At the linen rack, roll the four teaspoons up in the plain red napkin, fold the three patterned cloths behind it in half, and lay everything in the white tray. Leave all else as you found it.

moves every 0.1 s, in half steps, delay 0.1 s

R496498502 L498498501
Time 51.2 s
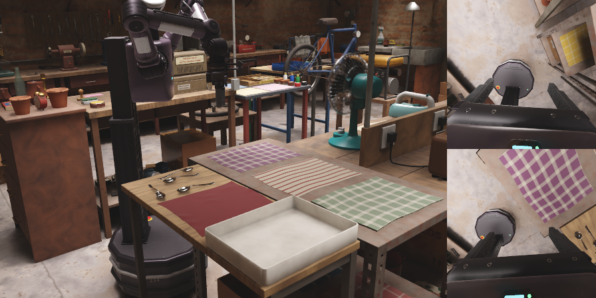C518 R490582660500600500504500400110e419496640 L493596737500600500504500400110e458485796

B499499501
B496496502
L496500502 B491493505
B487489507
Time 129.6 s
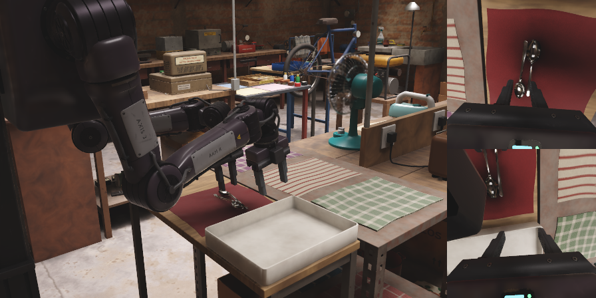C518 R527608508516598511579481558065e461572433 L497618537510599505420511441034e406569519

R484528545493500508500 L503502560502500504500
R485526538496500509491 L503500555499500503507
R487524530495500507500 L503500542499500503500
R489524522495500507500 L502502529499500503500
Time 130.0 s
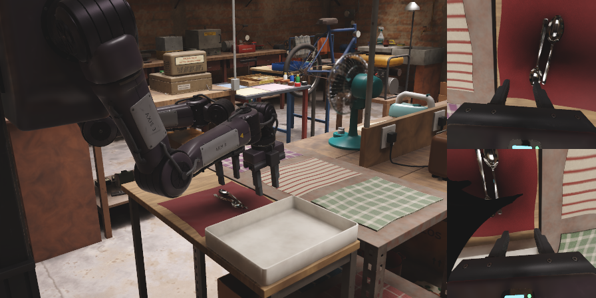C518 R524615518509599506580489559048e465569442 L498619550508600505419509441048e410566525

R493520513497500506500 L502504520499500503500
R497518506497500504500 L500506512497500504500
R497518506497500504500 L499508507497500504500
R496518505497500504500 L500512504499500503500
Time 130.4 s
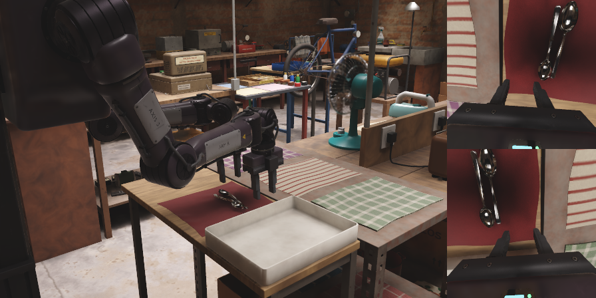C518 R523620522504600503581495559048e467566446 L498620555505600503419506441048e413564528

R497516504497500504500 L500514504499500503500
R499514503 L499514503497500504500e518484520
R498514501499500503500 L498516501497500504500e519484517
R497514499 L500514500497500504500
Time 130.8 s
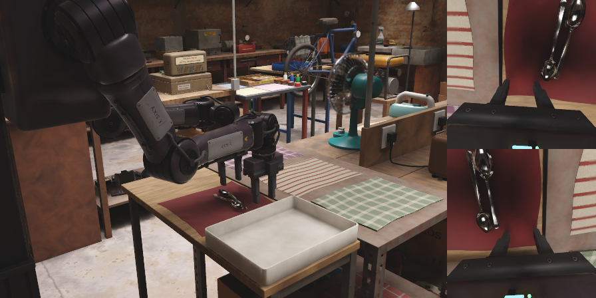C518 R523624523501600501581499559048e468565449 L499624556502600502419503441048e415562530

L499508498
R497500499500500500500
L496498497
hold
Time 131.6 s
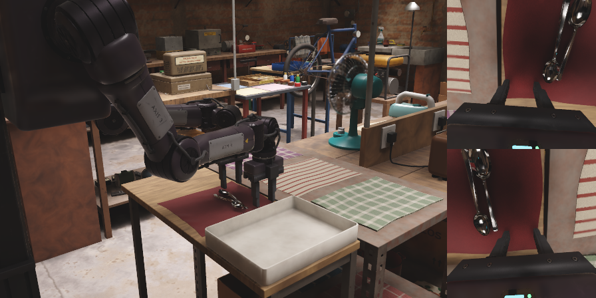C518 R522627523500600500581500559048e469564450 L499626557500600500419501441048e417561532

R498504496 L497504499
R499504498 L499504498
R499504498 L499504498
L497504499
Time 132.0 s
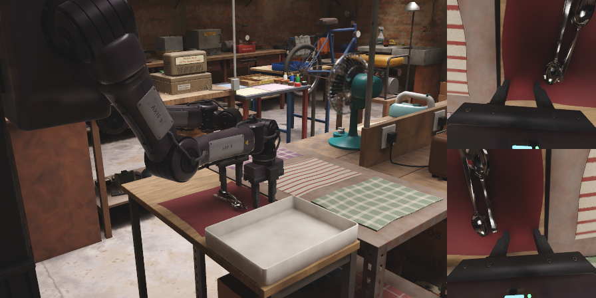C518 R523628523500600500581500559048e469564450 L499628557500600500419500441048e417560532

R499506498 L497504499
hold
hold
R498504496498500501496 L496502497500500500496
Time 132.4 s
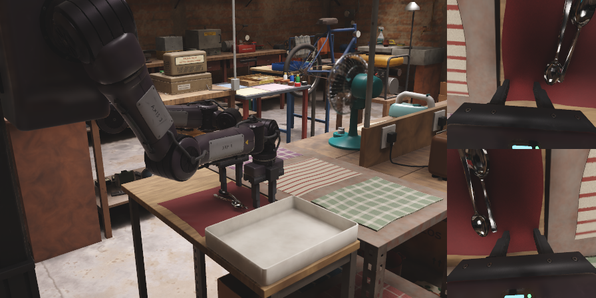C518 R523628523500600500581500559048e469564450 L499628557500600500419500441048e417560533

R498502496498500501492 L496502497500500500490
R495502496 L496502497500500500490
R494502494500500500488 L493502495500500500490
R493502495
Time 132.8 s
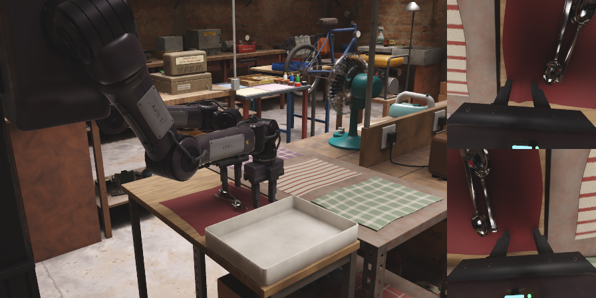C518 R522628523500600500581500559048e469564450 L499628557500600500419500441038e417560532

R492502493500500500492 L493502495500500500496
L493502495
R494502494500500500496 L493502495501500502496
R493502492 L493502495
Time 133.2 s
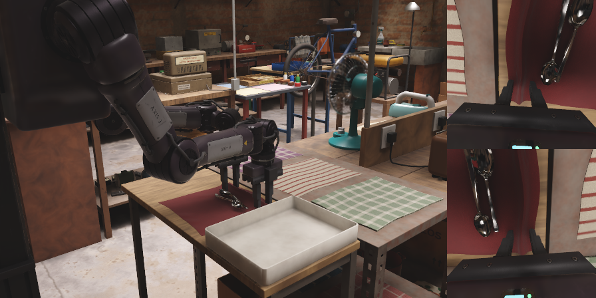C518 R522628523500600500581500559032e468565449 L498628556500600500419500441032e416561532

R493502492498500501496 L493502495500500500496
R493502495 L493502495
R493502495 L493502495
L493502495
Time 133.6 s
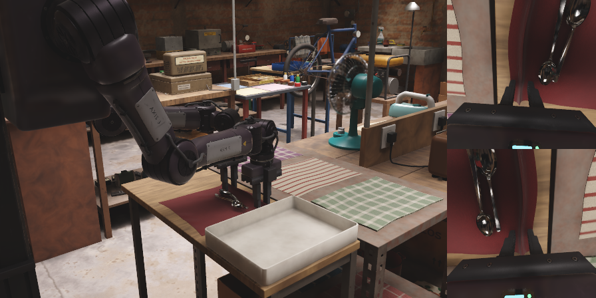C518 R521628522500600500581500559024e468565448 L498628555500600500419500441024e415562531

L493502495
R497502495
hold
hold
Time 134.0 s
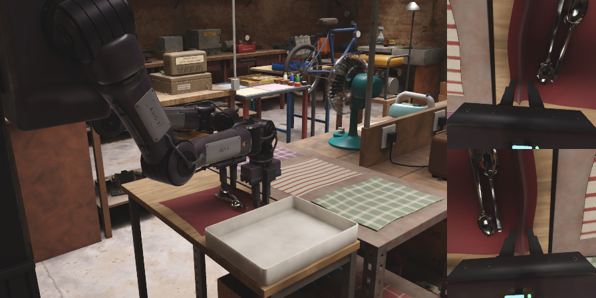C518 R520628522500600500581500559024e467566448 L497628555500600500419500441024e415562531

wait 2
R498500496500500500495 L496502497500500500495
R495500496 L495500498
hold
L496500497
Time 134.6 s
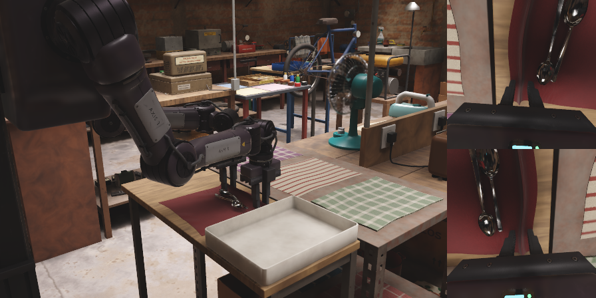C518 R520628521500600500581500559024e467566447 L497628555500600500419500441022e414562531

hold
hold
hold
hold
R498500496500500500495 L496500497500500500495
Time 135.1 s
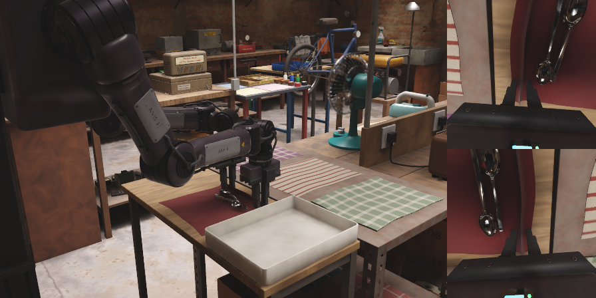C518 R520628521500600500581500559019e467566447 L497628555500600500419500441019e414563531

L495500496
R495500496500500500496 L494500497500498500491
R494500494 L494500497
R494500494500500500497 L493500495500500500495
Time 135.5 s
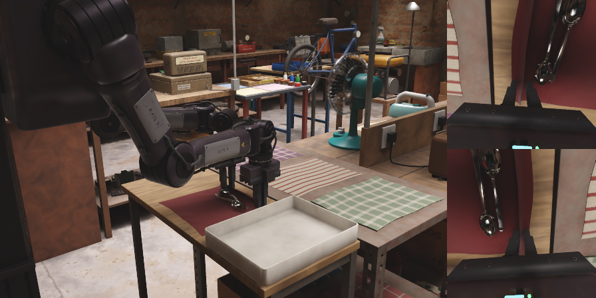C518 R520628521500600500581500559010e466566447 L496628554500600500419500441012e414563530

R495500496
R494500497500500500495 L495500496500500500495
R494500497 L494500497
R495500496 L493500495
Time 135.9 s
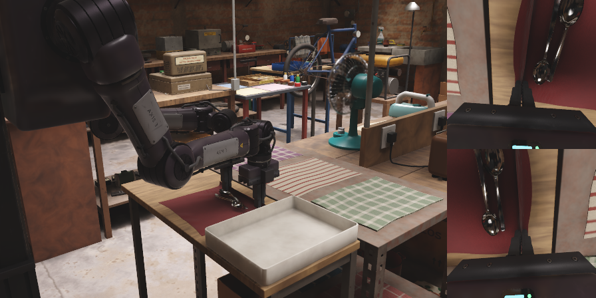C518 R519628520500600500581500559002e466567446 L495628554500600500419500441002e413563530

R495500496
hold
hold
hold
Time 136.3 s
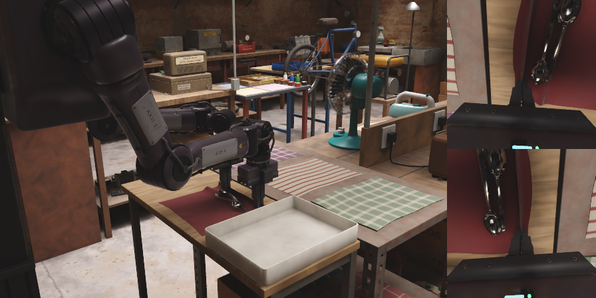C518 R518628520500600500581500559002e465567446 L495628553500600500419500441002e413564529

R499494498501500497500 L496494497503500496500
R496488497503500494500 L496488497505500493500
R496484497507500492500 L496486497507500492500
R496484497509500491500 L496484497506500490500
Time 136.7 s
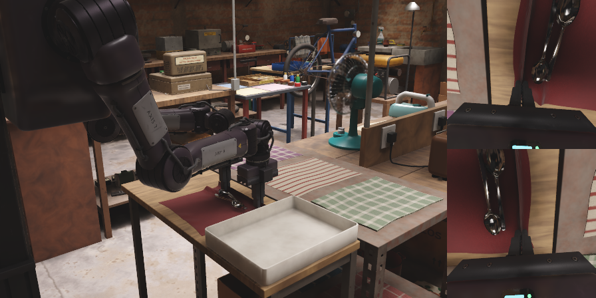C518 R518627520502600501581497559002e465568444 L494627553503600502420503441002e410565529

R496486497508500489500 L495486496508500489500
R496488497509500488500 L496486497508500489500
R495488496509500488500 L494488497509500488500
R494488494508500486500 L493488495509500488500
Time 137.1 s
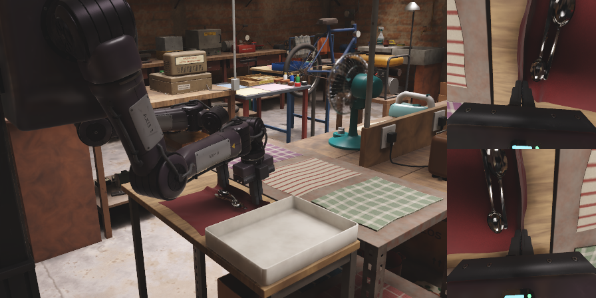C518 R517624519510599508580487559002e463570438 L494624553510599508420513441002e404568529

R492488493510502485500 L492488493510500485500
R489488492512500484500e490508465 L490488494510500485500
R489490492512500484500e491508464 L489490492510500485500
R489494492510500485500e501504461 L488492491512500484500
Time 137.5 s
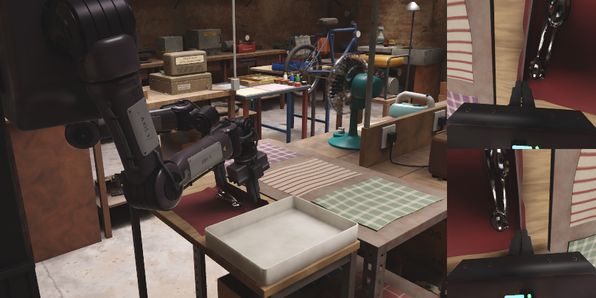C518 R516622518521597515578474557002e461572430 L492622552521597516422526443002e395569532

R491498491510500485500 L489496492511500483500
R489498492512500484500 L489500492511500483500
R488500491512500484500 L488500491512502484500
R488498491512500484500 L488498491512500484500
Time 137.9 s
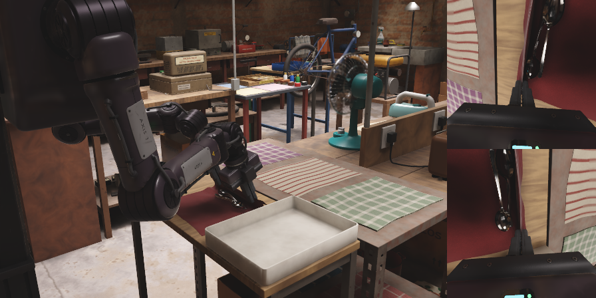C518 R514621517532592523574460554002e462573420 L490621550532592524426540446002e384567541

R488500491514500483500 L488498491511500483500
R487500489513500482500 L488500491511500483500
R485500490513500482500 L487500489513500482500
R488500491512500484500 L488500491512500484500
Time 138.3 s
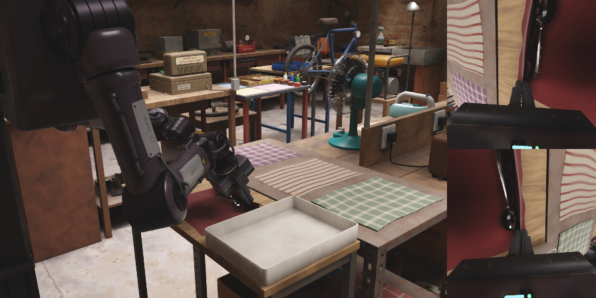C518 R511621515544584532568446549002e467571410 L488621548543584532432554450002e378561553

R492500493507500492500 L491500496507500492500
L496500497503500496500
hold
hold
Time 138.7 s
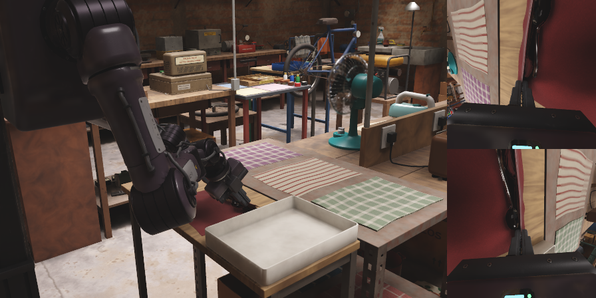C518 R509621513549579536564439546002e470569406 L486621547550579536436561453002e377556559

hold
R496500497503500494500 L496500493504500495500
R495500496506500490500 L492500493507500492500
R495500496507500492500 L493500495507500492500
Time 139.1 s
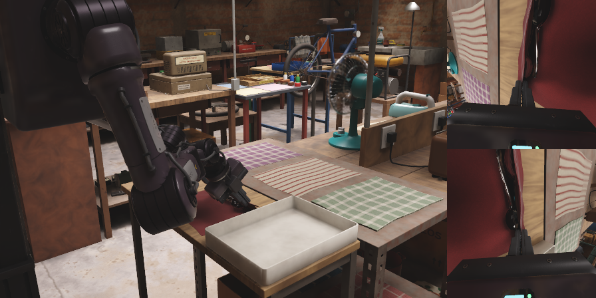C518 R509621514551578537563437546002e471569405 L486622547550578537437563454002e378555560

R495500496504500495510 L494500497503500494510
R496500497501500497507 L496500497501500497507
hold
R499500498
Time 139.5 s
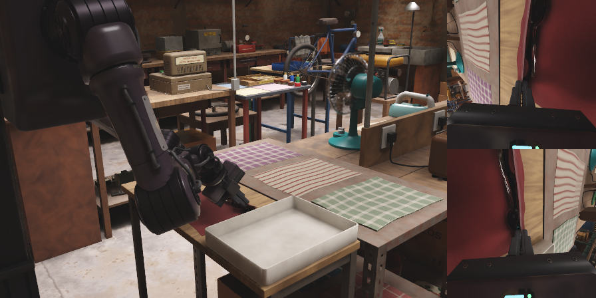C518 R509622513554575539560433544002e472568404 L485622546554575539440567456002e379553563

hold
hold
R497498499500500500504 L499498498502500499508
hold
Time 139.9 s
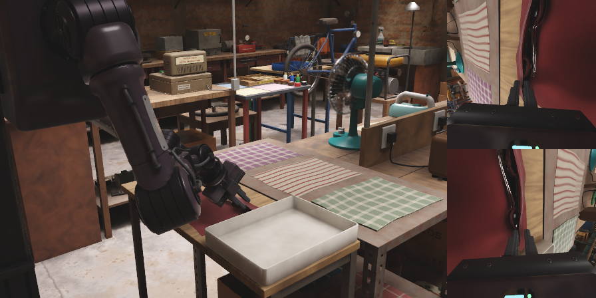C518 R509622513554575539560433544008e472568404 L485622546554575539440567456008e379553562

hold
hold
R499498498
R498496496 L496498497
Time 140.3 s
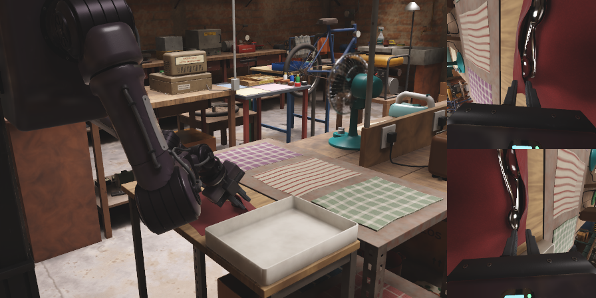C518 R509622513554575539560434544016e472568405 L485622546554574540440567456016e379553563

R495496496500500500503 L494496497498500501503
R490492494499500503500 L490492494499500503500
R488488491 L488486491499500503500
R484484488497500504500 L486484487497500504500
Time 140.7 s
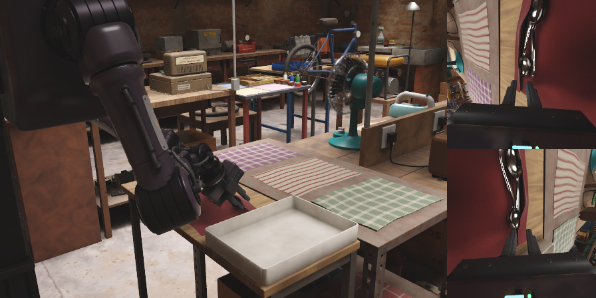C518 R508621512553575539561434544019e472568404 L484621546553575539440566456019e378553563

R482482487496500505504 L482482487496500505504
R481478486496500505500 L478480485497500506500
R478476485496500505500 L477476483497500506500
R476474481497500506500 L476474481497500506500
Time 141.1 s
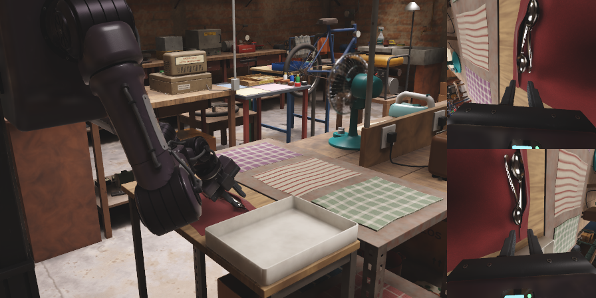C518 R504617510551578537563437546023e473567402 L480617543551578537437563454023e375553562

R476474481497500506500 L476476481496500505500
R483484486 L484486488496500505500
R494494497498500501500 L494494497
L499498498500500500500
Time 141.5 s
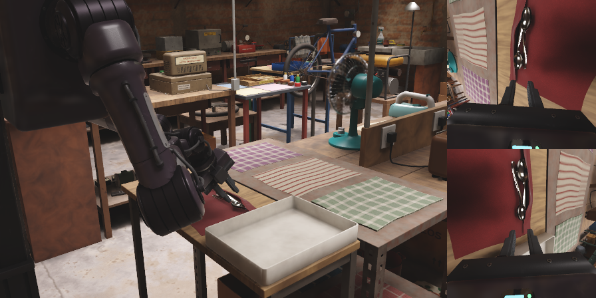C518 R500612506547581535565441547023e474566400 L476613540547581535435559452023e370555560

R500500500
hold
R499498498498500501497 L501500497500500500497
R506500506495500507497 L510500501495500507497
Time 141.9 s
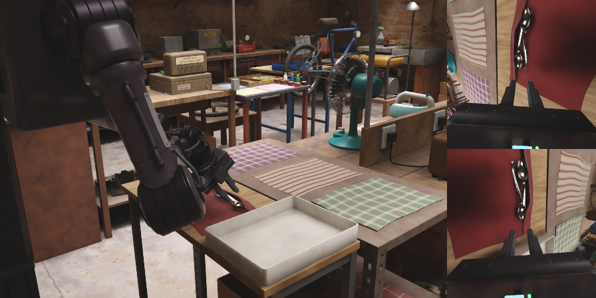C518 R500613507547581534565441548023e474566400 L476613540547581535435559452023e370555560

R514502513492500514500 L519502510490500515500
R517504514488500516500 L519504514489500517500
R516506512486500517495 L519506514488500516495
R516506512489500517500 L522506515488500516500
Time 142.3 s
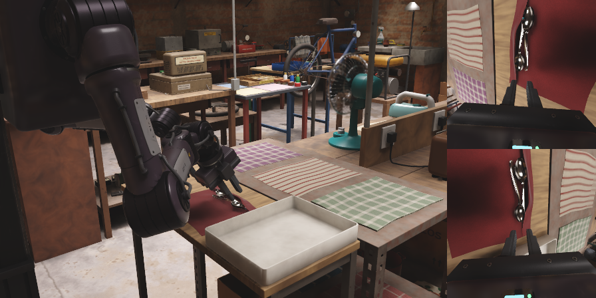C518 R503613509540587529570450551020e467570405 L479613542540587529430549449020e371565546

R516506512489500517496 L519506514488500516496
R514506513488500516500 L518506513490500515500
R514506513489500513500 L520508512490500515500
R516508512489500513500 L520506512490498515500
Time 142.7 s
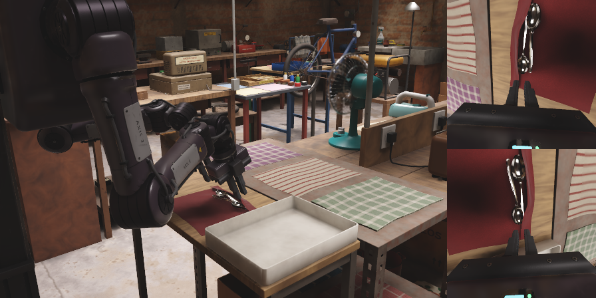C518 R506615512528594520576465555011e459573417 L484615545529594521424535445011e380572530

R516508512490500515497 L517506511490498515497
R514508513492500514500 L517508511492500514500
R511510512492500514500 L517508511492500514500
R512510509491500512500 L515510510492500514500
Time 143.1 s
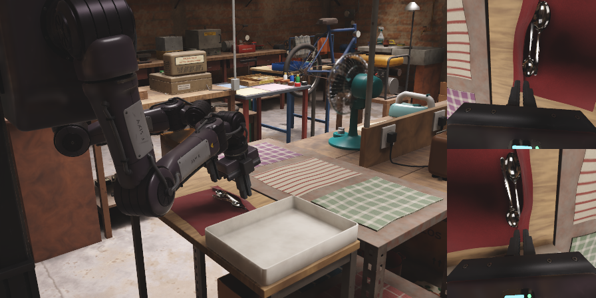C518 R510617515517598513579478558006e458573428 L489618548518598513421522442006e393572523

R513510511491500512494 L514512508491500512494
R513514511491500512500 L514514508491500512500
R512514509491500512500 L516514507491500512500
R511516508491500512500 L514514508492500511500
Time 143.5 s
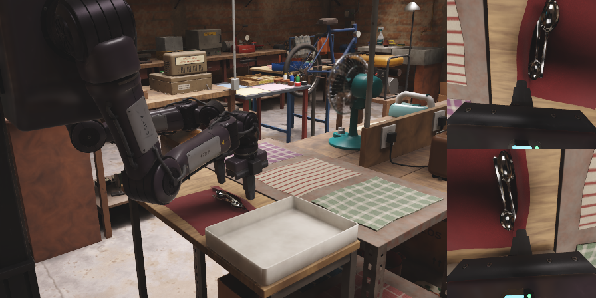C518 R513620518507600506580491559000e461571438 L492621550508600505420509441000e404569522

R509514509492500511500 L511512508494500510500
R505508504 L506508503497500506500
hold
L496496497500500500500
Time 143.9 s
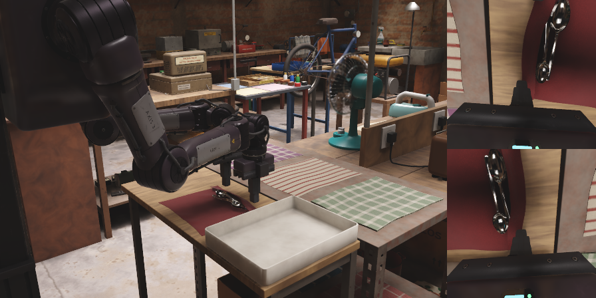C518 R515624520500600500581500559000e463568445 L495624552500600500419500441000e411566524

L496496497
hold
hold
hold
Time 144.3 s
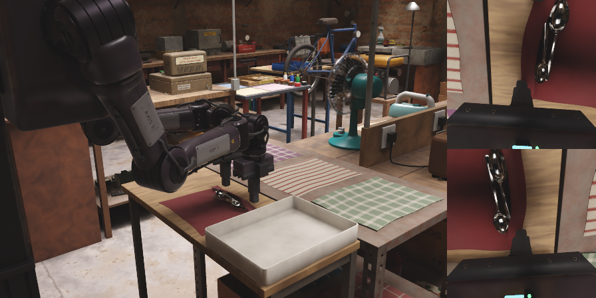C518 R515623519500600500581500559000e463568445 L495624551500600500419500441000e411566524

R500498500 L498498501
R499498498 L498498501
hold
hold
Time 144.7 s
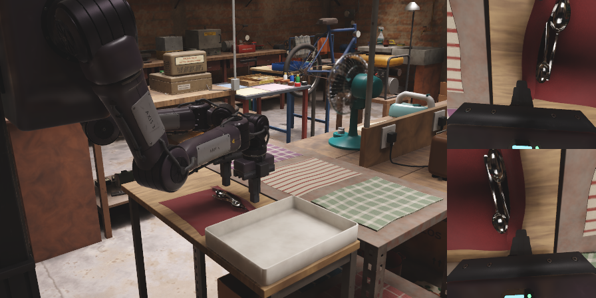C518 R515623520500600500581500559000e463568445 L495624552500600500419500441000e411566524

hold
R499504498 L498504496
R499510498 L496510497
R497512499 L496512497
R497510499 L496512497
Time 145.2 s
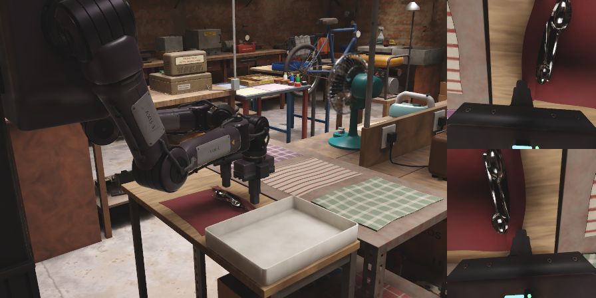C518 R516625519500600500581500559000e463568445 L495625552500600500419500441000e411566524

R497510499 L496510497
R498510496 L496510497
R498506496
hold
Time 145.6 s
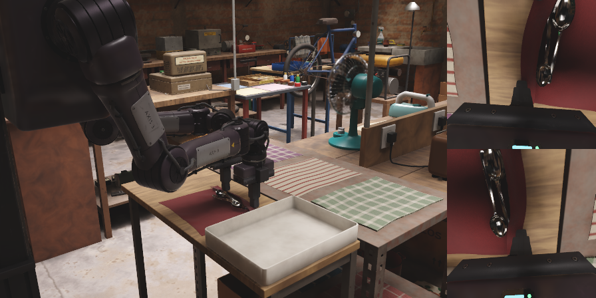C518 R515627520500600500581500559000e463568445 L495628551500600500419500441000e411566525

hold
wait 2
L496498497
hold
hold
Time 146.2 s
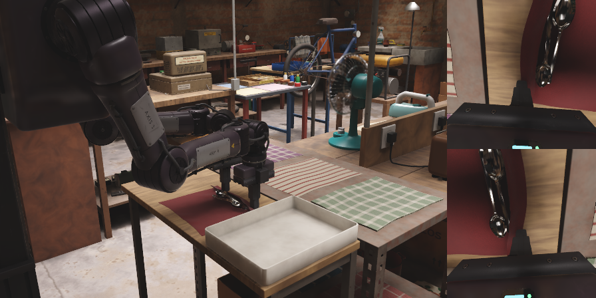C518 R515628519500600500581500559000e463568445 L494628551500600500419500441000e410566525

hold
R503500501 L503500501
R506500503 L506500503
R508500507 L507500505
R508500507 L507500505
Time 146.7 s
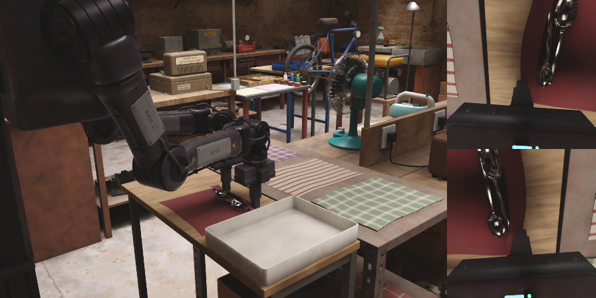C518 R516628520500600500581500559000e464568446 L495628552500600500419500441000e411565526

R507500505 L507500505
R507500505 L507500505
R507502505 L507500505
R507502505 L507502505
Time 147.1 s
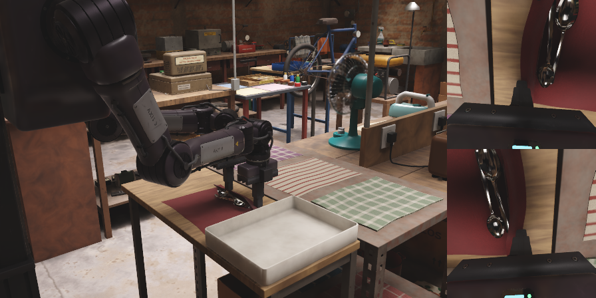C518 R518628522500600500581500559000e465566448 L497628553500600500419500441000e413564527

hold
hold
hold
hold
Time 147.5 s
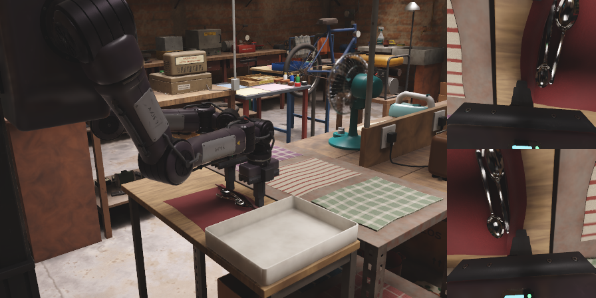C518 R519628522500600500581500559000e466566449 L498628554500600500419500441000e415563528

hold
R499494498500500500510 L497494499500500500510
R501490497500500500508 L497488499500500500508
R500488496 L496488500
R496490493500502500513 L492490498502500499513
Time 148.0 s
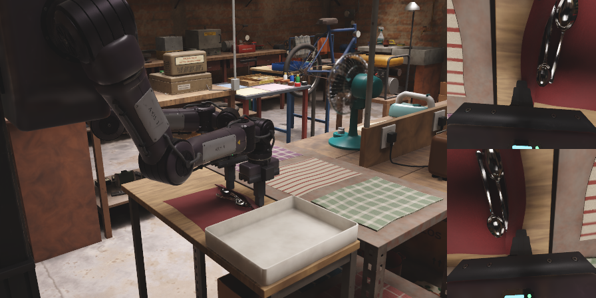C518 R519627522500600500581500559000e466566449 L498627554499600500419499441000e414563527

R493492488 L488492495
R491496484500500500515 L484496495500500500511
R489500481 L478500494
R488500479502500499508 L477502492499500498518
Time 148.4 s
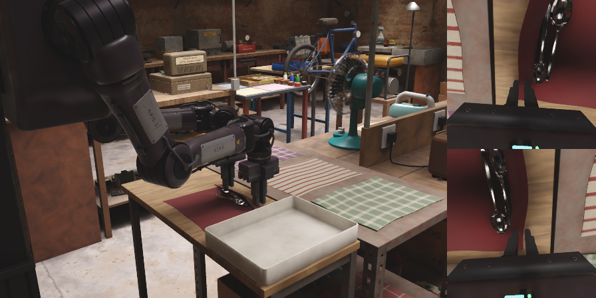C518 R518626520500600500581500559020e465567447 L496626554500600500419500441010e412565526

R488502479 L480502493
R491502484 L484500495502500499500
R493502492 L489502497
R496502497 L496504497
